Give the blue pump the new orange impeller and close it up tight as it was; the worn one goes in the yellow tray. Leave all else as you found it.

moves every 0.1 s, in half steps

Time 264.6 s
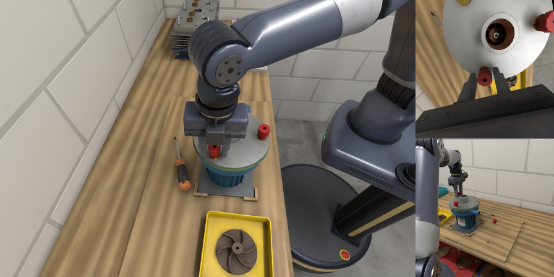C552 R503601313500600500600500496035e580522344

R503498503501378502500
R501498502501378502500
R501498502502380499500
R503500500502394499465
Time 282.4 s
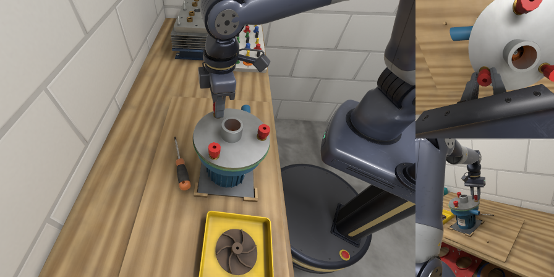C552 R506600345501600500503500400025e586515358

R504500499500620503500
R504500499498622501500
R503500500498622501500
R503500500498620501500
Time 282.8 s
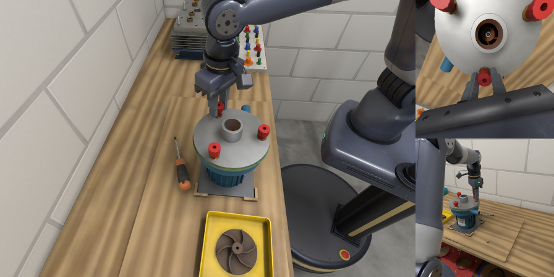C552 R506600345500600500424501436025e586515358

R503500500498618501500
R502500499498618501500
R502500499498620501500
R502500499500618503500
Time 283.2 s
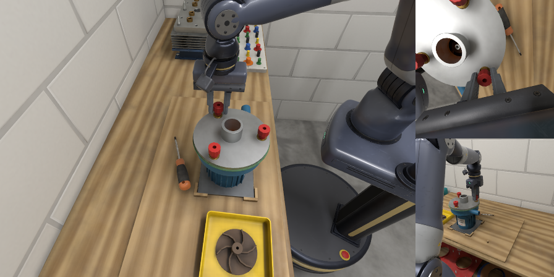C552 R506600345501600500402501519025e585515358

R502500499500618503500
R502500499498620504500
R503500500500612503500
R503500500500570503500
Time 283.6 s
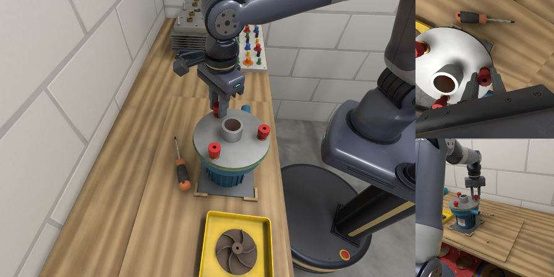C552 R506600345501600500450500587025e586515358

R503500500500528503500
hold
hold
R503500500501448502510
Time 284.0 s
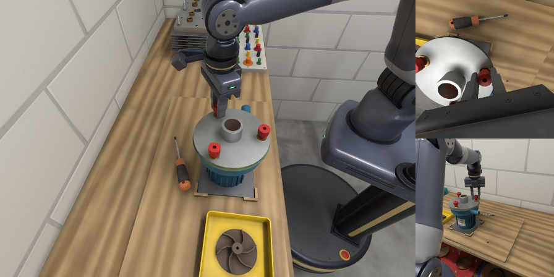C552 R506600345500600500461500592025e586515358

R503500500501398502500
R501498502501380502500
R501496502500380500500
R501498502500382500500
